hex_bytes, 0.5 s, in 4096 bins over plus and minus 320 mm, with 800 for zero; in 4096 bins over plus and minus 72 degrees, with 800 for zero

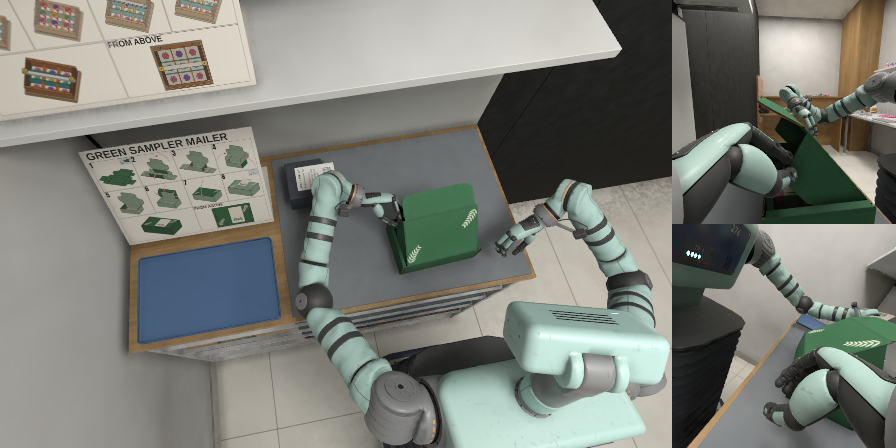R 464 978 319, -9 91 -41, -98 -16 -13, 21, tips 13 24 104, 17 57 105, 4 58 105. L 159 931 384, 53 60 -60, -84 30 -45, 0, tips 13 -37 102, 20 -48 107, 3 -45 108. Base. Camera 1060, 0 93 38, 100 0 0

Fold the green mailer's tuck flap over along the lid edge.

840A488CC8628067DBA7B8008008008008008008008008008008027FF800800800FFF800800800800800800800800800800800800
